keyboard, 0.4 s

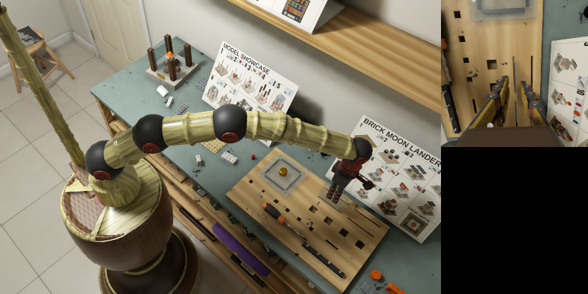R 413 1192 646, 0 100 0, 69 0 72, 22. Base. Camera 1298, -1 81 59, 100 1 0

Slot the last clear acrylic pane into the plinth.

> f42 x22
